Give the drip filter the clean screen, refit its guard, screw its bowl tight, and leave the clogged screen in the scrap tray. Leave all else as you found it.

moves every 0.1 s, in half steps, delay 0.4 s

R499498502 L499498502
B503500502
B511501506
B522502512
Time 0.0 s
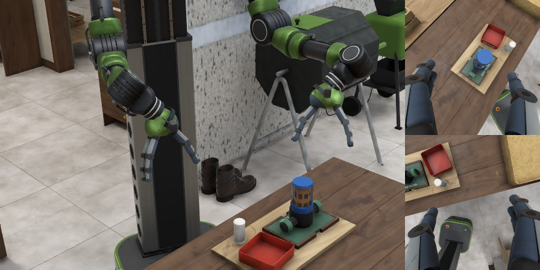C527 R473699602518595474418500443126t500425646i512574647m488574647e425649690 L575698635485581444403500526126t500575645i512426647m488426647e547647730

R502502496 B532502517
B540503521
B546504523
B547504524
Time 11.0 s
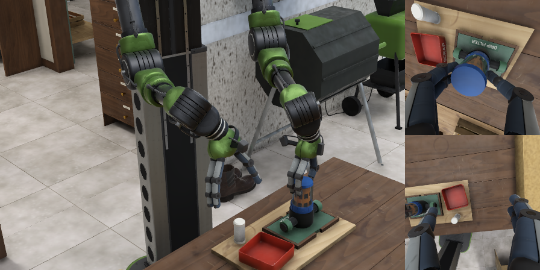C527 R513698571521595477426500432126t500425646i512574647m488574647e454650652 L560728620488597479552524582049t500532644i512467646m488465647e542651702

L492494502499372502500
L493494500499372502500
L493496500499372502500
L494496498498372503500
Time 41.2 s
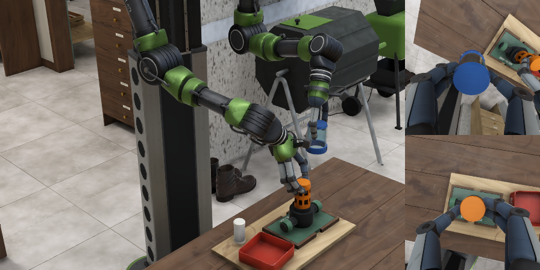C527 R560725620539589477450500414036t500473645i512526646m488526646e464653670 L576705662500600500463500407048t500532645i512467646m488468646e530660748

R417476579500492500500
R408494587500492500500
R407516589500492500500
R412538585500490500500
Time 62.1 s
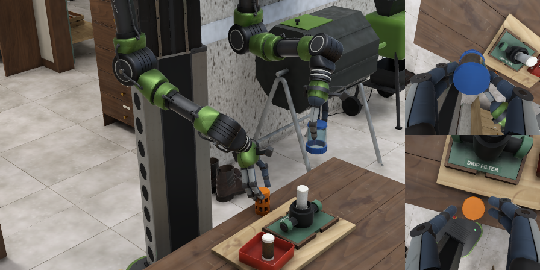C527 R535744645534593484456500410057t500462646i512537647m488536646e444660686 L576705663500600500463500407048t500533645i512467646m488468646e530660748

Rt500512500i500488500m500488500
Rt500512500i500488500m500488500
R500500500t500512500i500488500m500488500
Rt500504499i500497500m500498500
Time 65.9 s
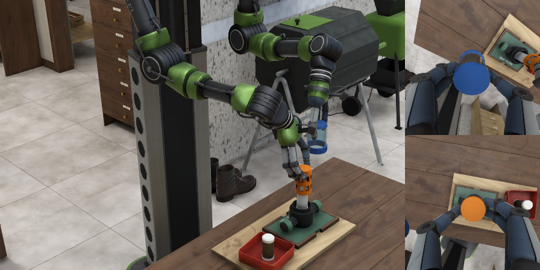C527 R560716620532593482450500414035t500474645i512527647m488526646e466652668 L576705663500600500463500407048t500533645i512467646m488468646e530660748

R499502502
hold
hold
hold
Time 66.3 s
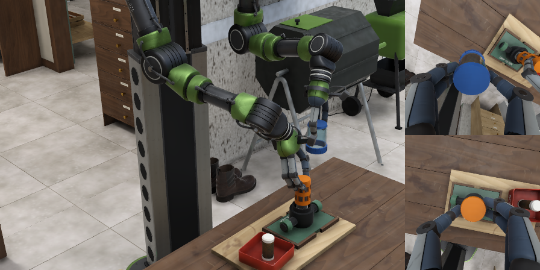C527 R560723620532593481450500414035t500474645i512527647m488526646e467652668 L576705663500600500463500407048t500533645i512467646m488468646e530660748

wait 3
R496498502
R494500501t500508498i500491498m500491498
R494502501
R494506501
R496510502
R497514501
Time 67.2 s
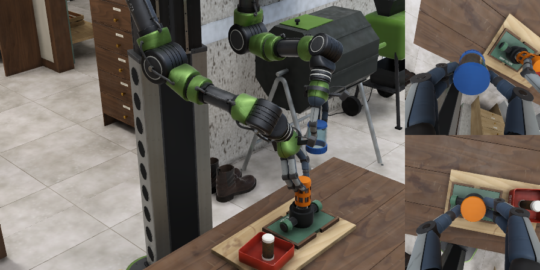C527 R560724620532593481450500414035t500474645i512527647m488526646e467652668 L576705663500600500463500407048t500533645i512467646m488468646e530660748

R499514502
R499514502
R499512502
R497508501
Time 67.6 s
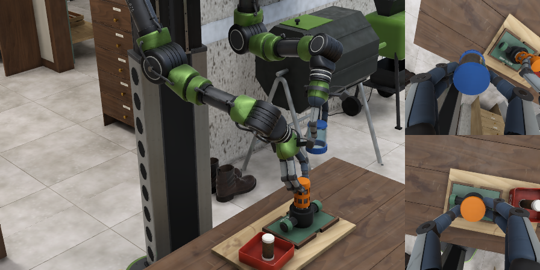C527 R560725620532593481450500414035t500474645i512526647m488526646e467652668 L576705663500600500463500407048t500533645i512467646m488468646e530660748

hold
R496502502
hold
hold
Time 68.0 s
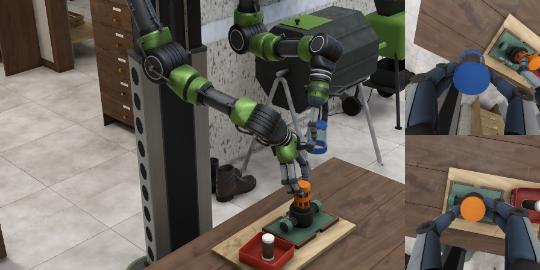C527 R560727620532593481450500414035t500474645i512526647m488526646e468651667 L576705663500600500463500407048t500533645i512467646m488468646e530660748

hold
Rt500507499i500494499m500494499
Rt500502500i500498500m500498500
Rt500499500i500501500m500501500
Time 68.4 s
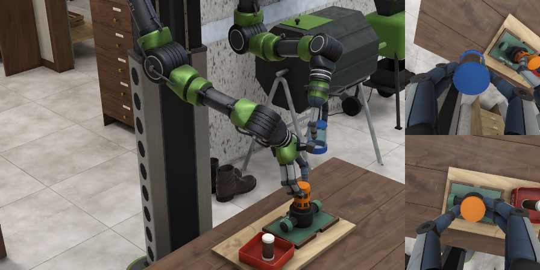C527 R560728620532593481450500414035t500474645i512526646m488526646e468651667 L576705663500600500463500407048t500533645i512467646m488468646e530660748

Rt500498500i500502500m500502500
Rt500497500i500503500m500503500
Rt500496500i500504500m500504500
Rt500491500i500509500m500509500
hold
Ri500505500
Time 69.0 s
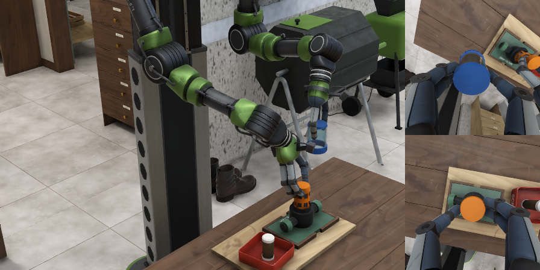C527 R560728620532593481450500414040t500471646i512528647m488528647e468651667 L576705663500600500463500407048t500533645i512467646m488468646e530660748

hold
hold
R499488502
R497474501
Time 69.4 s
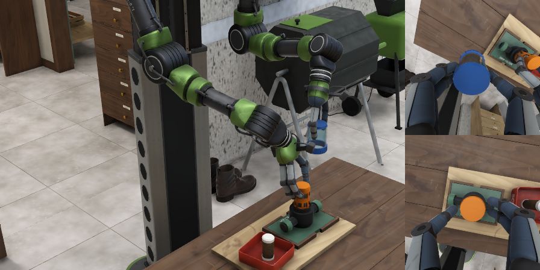C527 R560728620532593481450500414055t500463646i512536647m488536647e468651667 L576705663500600500463500407048t500533645i512467646m488468646e530660748

R494450501
R484432499500502500500 L497498501
R452434492498508499500 L494498491
R416450484498514496500 L488498475
R389470477496520495500 L479498446
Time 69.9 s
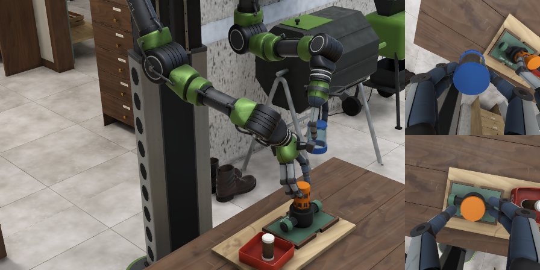C527 R560727620532593481450500414057t500462646i512536647m488537647e467651667 L576705663500600500463500407048t500533645i512467646m488468646e530660748

R379480475496522495500 L467498421
R374486474496522495500 L459498397
R374486474496522495500 L456498385
R376488475496522495500 L455498379
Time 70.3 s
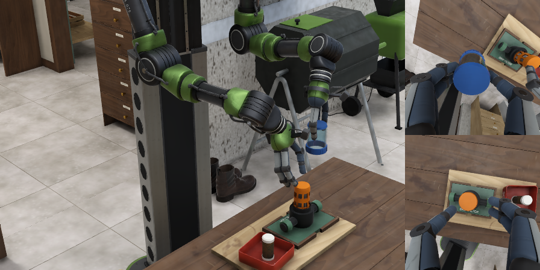C527 R554717619532593480447500415057t500462646i512536647m488537647e461655671 L576705661500600500463500407048t500533645i512467646m488468646e531660747

R378488477495522497500 L455498382499500502500
R385488477495520497500 L459496397
R397488480495518497500 L465498413
R421490484497514498500 L471500429
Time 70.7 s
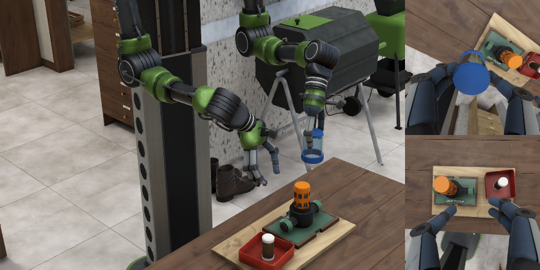C527 R534714615532591474437500423057t500462646i512536647m488537647e447659680 L570705646500600500463500407048t500533645i512467646m488468646e536660738

R445494491498510499500 L476508440
R471496497 L483520457
L490532476
L497536491500494500500
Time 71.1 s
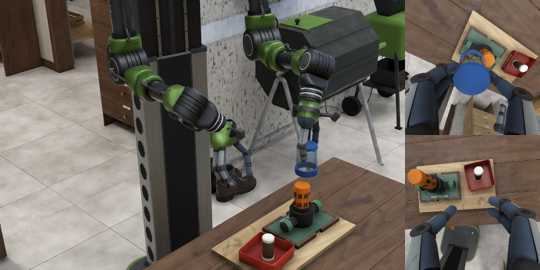C527 R515712610531590468428500430057t500462646i512536647m488537647e438660689 L563705628500600501463500407048t500533645i512467646m488468646e541658725

L498534499500486500500
L499534502498476499500
L499536504498466499500
L501540503498460499500
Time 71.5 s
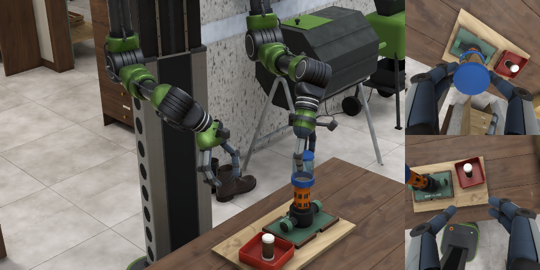C527 R508711609530589467425501434057t500462646i512536647m488537647e436660692 L560708620500600500463500407048t500533645i512467646m488468646e542657719

L501540503500458500500
L500536500500464500500
L500528500498472499500
L499522502498482499500
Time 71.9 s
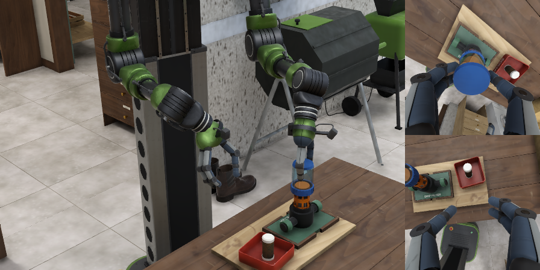C527 R508711609530589466425500434057t500462646i512536647m488537647e436660692 L560714619500600500473500404048t500533645i512467646m488468646e541657719

L499520502
L498514503
hold
hold
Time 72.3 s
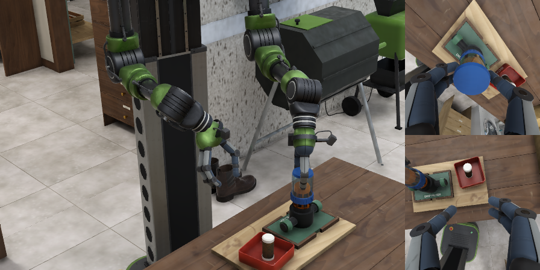C527 R508711609530589466425500434057t500462646i512536647m488537647e436660692 L560721619500600500494500400048t500533645i512467646m488468646e540657720

hold
hold
hold
hold
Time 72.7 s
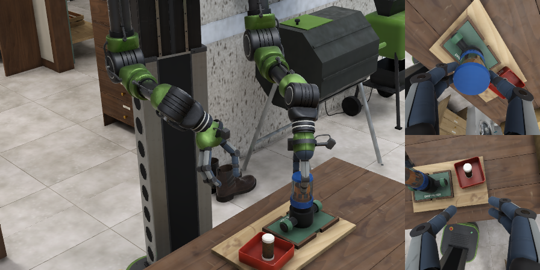C527 R508711609530589466425500434057t500462646i512536647m488537647e436660692 L560724619500600500499500400048t500533645i512467646m488468646e540657720

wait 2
L502500501
hold
L502504501
L501506503
L501508503
L501508503
L499508502
L498510503
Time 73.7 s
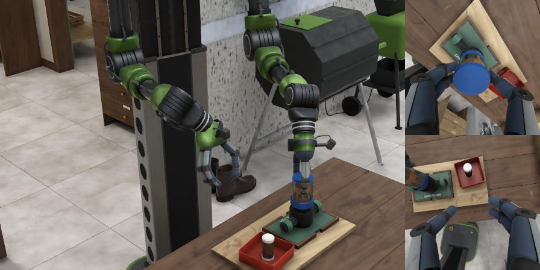C527 R508711609530589466425500434057t500462646i512536647m488537647e436660692 L560724619500600500499500400048t500533645i512467646m488468646e540657720

L498510503
hold
hold
L499504504
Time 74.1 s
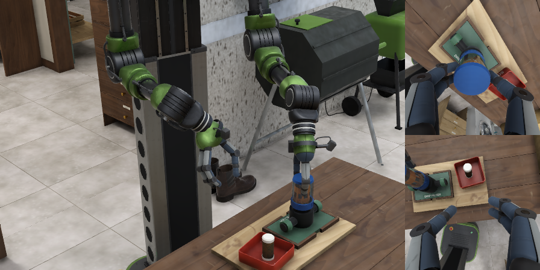C527 R508711609530589466425500434057t500462646i512536647m488537647e436660692 L560725619500600500499500400048t500533645i512468646m488469646e540657720

L499502504
L499498504
L499496504
L499494504
hold
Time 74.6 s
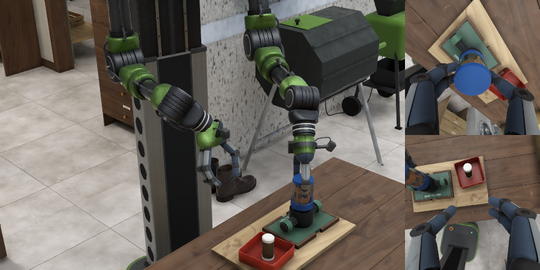C527 R508711609530589466425500434057t500462646i512536647m488537647e436660692 L560725619500600500499500400048t500533645i512468645m488469646e540657719

hold
hold
hold
hold
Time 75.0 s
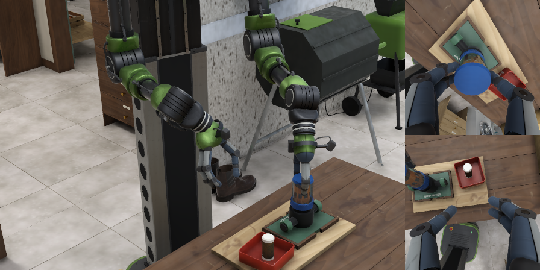C527 R508711609530589466425500434057t500462646i512536647m488537647e436660692 L560725619500600500499500400048t500533645i512468645m488469646e540657720

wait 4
L498498503
L498500503
L498502503
L499504502
L499506502
L499506502
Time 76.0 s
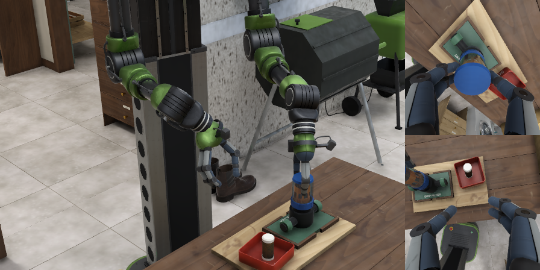C527 R508711609530589466425500434057t500462646i512536647m488537647e436660692 L560725619500600500499500400048t500533645i512468645m488469646e540657720

L499506502
hold
hold
L499504502
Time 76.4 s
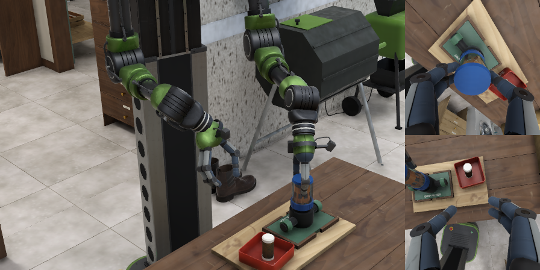C527 R508711609530589466425500434057t500462646i512536647m488537647e436660692 L560726619500600500499500400048t500533645i512468646m488469646e540657720

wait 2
L499504502502522501500
L499504502502546501500
L498504503502576501500
L498504503500598500500
